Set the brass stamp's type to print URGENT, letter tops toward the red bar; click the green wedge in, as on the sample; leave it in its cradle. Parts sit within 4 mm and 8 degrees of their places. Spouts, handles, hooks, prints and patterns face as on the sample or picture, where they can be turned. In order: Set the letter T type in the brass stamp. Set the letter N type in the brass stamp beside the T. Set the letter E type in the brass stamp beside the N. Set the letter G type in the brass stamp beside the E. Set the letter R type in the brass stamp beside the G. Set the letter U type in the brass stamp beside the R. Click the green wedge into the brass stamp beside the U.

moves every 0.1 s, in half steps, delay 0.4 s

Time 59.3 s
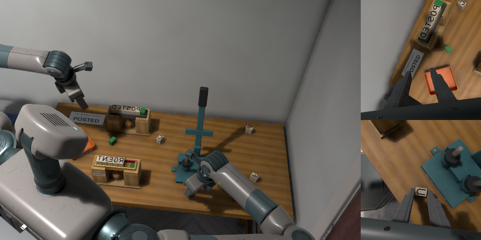C547 R525815457479595524576500566031e588751371 L421771524511594532549523416046e330717515

R500500500500500500495
R500494500500500500492
R499484498
R494464500502500499500
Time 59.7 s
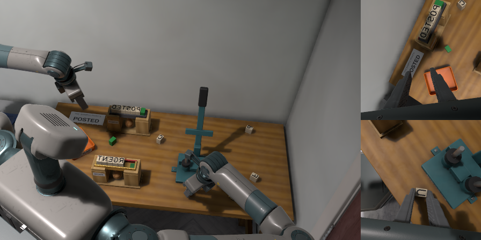C547 R525815457479595524576500566027e588751371 L421771524511594532549523416046e330717515

R487440503502498496500
R473418508505492490500
R452398515508482482500e493440575
R431394521510470472500
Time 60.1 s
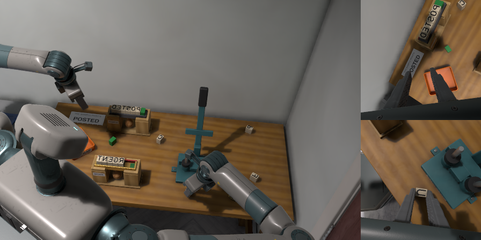C547 R525814457479595524576500565027e589750372 L421771524511594532549523416046e330717515

R412398526511462470500
R397412528506454473500
R385424529500448482500
R378438527492444491500
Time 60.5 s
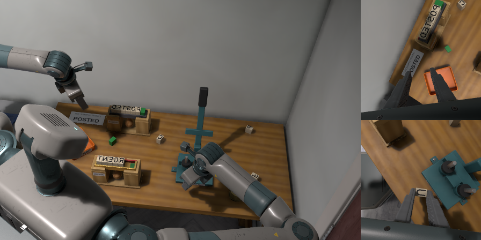C547 R520800459484595526571493570027e588741382 L421770524511594532549523416046e330717515

R371448525487444503500
R368460525483446514500
R367470523481450521500e434500595
R377488523484458524500e436518579 Le504502502
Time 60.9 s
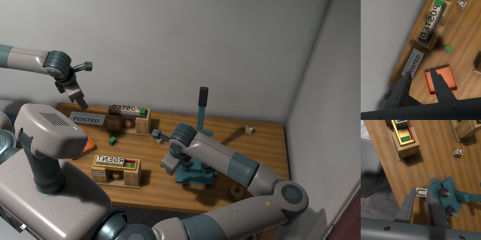C547 R503786464491596525548482586027e579731406 L421771524511594532549523416046e330717515

R394506518486468523500
R422520514492480518500
R454530505
R480526501
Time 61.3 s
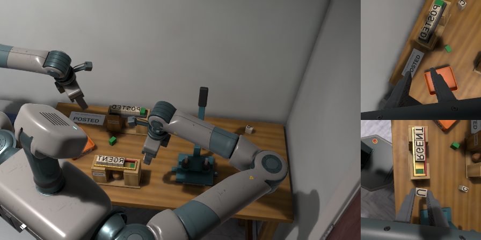C547 R481780468479597511520493598027e568729424 L421771524511594532549523416046e330718515

hold
hold
R500500497500500500500
hold
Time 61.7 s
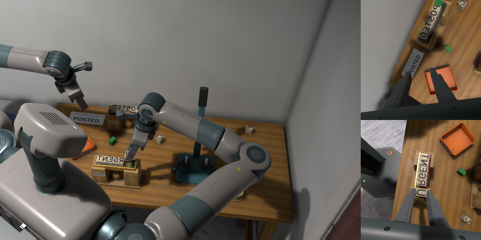C547 R468783471469595503509500600027e562735429 L421771524511594532549523416046e330717515

hold
R502504496
R503510495
R503518495
R502522496500498500500
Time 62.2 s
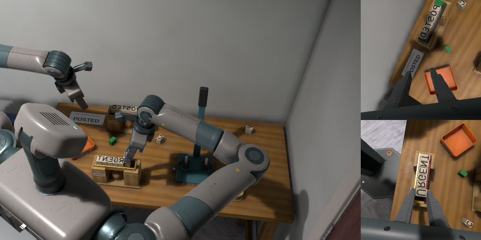C547 R468785471469595503509500600027e562735429 L421771524511594532549523416046e330717515

R500524497
R499524498
R496522498500500500500
R496520498
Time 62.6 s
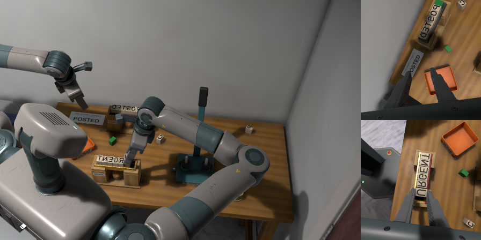C547 R468787471469595503509500600027e562737429 L421771524511594532549523416046e330717515

R497516497
R500512497
R500506497
hold
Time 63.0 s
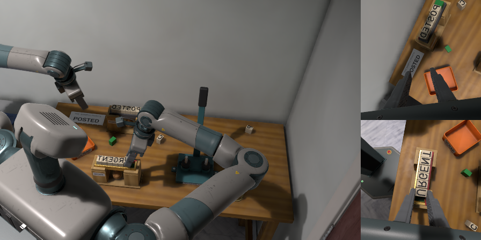C547 R468791471469595502508500600027e562740429 L421771524511594532549523416046e330717515

hold
R500500497500500500519 L494498502500496500500
R500498497 L485498507500490497500
R499488498 L473496515499476496500
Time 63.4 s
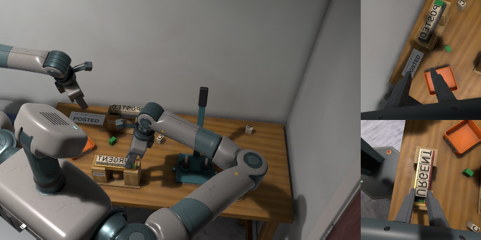C547 R468793471469595502508500600027e562741428 L421771524511594532549523416046e330717515

R497472503502502499500 L463496522498460491500
R491452521505506496500 L452496531497442487500
R486440544509512492500 L445496537496430483500
R473450582514522485500 L441496538497430484500
R462474612518534481500 L444498536498442486500
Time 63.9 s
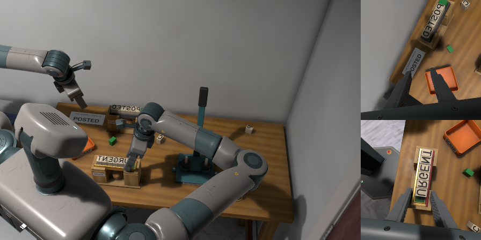C547 R467792471469595502509500600046e562740429 L417771526510594533559521422046e327718513

R453510629518546484500 L456498528501464492500
R451540633513552491500 L467498520
R449568624501552502500 L482496510502494499500
R451588611492548509500 L493496504500498500500
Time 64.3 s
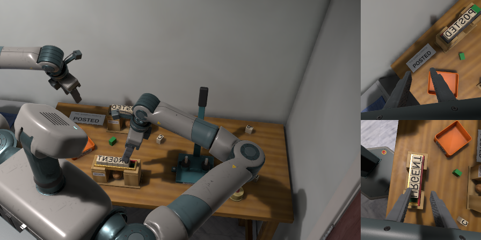C547 R465784480474596510517495598046e554732437 L409770532506594533583514446046e320720509

R457598588486540515500
R464596563486530515500
R475578538491518511500
R482556519
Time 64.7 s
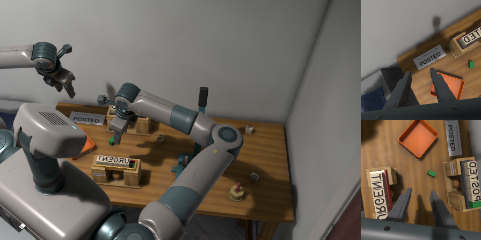C547 R455793504483597519546491588046e539735447 L404770536505594534589511456046e317721506

R492532507
hold
hold
hold
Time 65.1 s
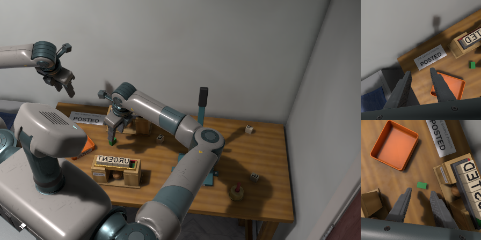C547 R450807513479597514558500582046e531745450 L404770536505594534589511456046e317721506

hold
hold
hold
L503496495
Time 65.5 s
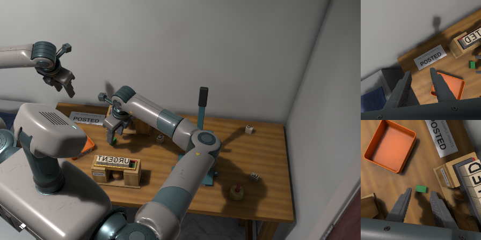C547 R450809513479597515558500582046e531746450 L404770536505594534589511456046e317721506

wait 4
R496512498500500500495
R493528501
R491536502500502500495
R494532502
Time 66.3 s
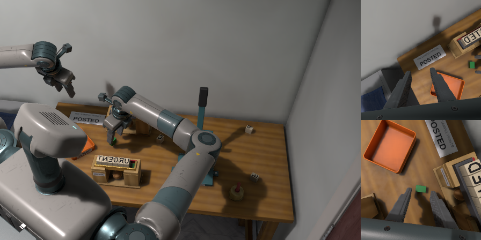C547 R450809513479597515558500582046e531746450 L404770536505594534589511456046e318721506

R497522500500500500495
hold
R500502497500500500495
hold
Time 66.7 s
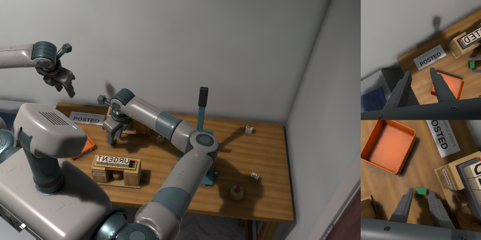C547 R448815514479597515558500581032e529749450 L404770536505594534589511456046e318721506

R500498497500500500495
hold
R500498497500500500493
R500498497500500500504
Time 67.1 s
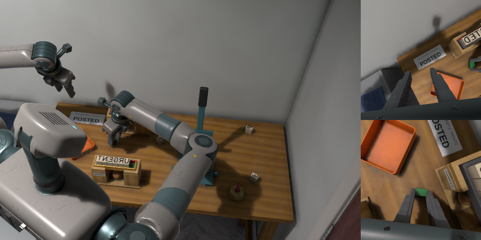C547 R448816514479597515558500581027e529750450 L404770536505594534589511456046e318721506

R500492497
R500482497
R502460493502498499500
R505436488505498496500
R517412474509492492500
R529392457515484487500
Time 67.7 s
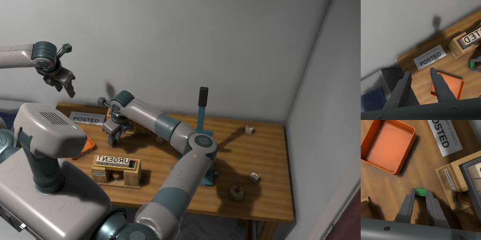C547 R448814514479597514558501581027e529749450 L404770536505594534589511456046e318721506

R543386436518474484500
R551390416517466483500
R560404398508460485500
R562420385498454491500
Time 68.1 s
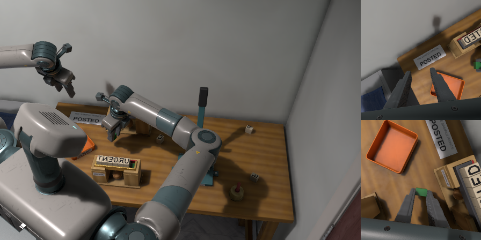C547 R450802511482597518555494583027e533741450 L404770536505594534589511456046e318721506

R565436377489454499500
R564452370480454507500 L500498497
R561476375476462513500
R552500392478470514500
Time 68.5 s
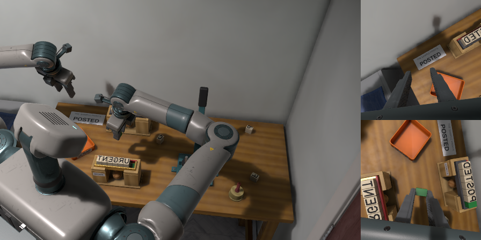C547 R459785496486596522535484592027e545729444 L404770535505594534589511456046e318721506

R537520420482480510500
R520530450490488506500
R509528477
hold
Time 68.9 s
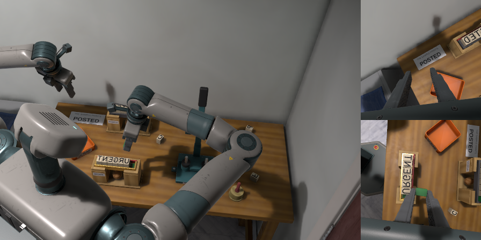C547 R470780476477597508514495599027e559729432 L404770535505594534589511456046e317721506

hold
hold
hold
R500504497500500500490
